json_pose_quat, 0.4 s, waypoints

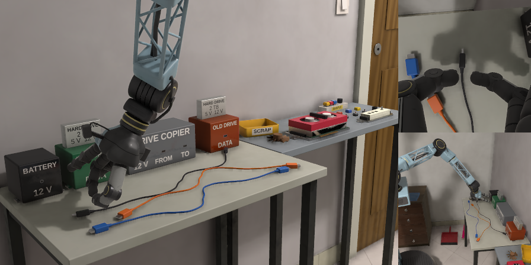R 847 207 816, 34 40 -85, 87 -47 13, 17, tips 0 -21 158, 30 123 159, 0 19 160, -30 123 159. Camera 56 865 1242, 58 -77 -27, -80 -60 -2
{"arm": {"position": [0.847, 0.207, 0.816], "rotation": [0.083, -0.818, -0.508, -0.256], "gripper": 0.017, "thumb": [0.000, -0.021, 0.158], "index": [0.030, 0.123, 0.159], "middle": [0.000, 0.019, 0.160], "ring": [-0.030, 0.123, 0.159]}}

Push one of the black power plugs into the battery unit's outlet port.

{"arm": {"position": [0.851, 0.212, 0.809], "rotation": [0.087, -0.810, -0.519, -0.258], "thumb": [0.000, -0.022, 0.158], "index": [0.030, 0.125, 0.157], "ring": [-0.030, 0.125, 0.157]}}
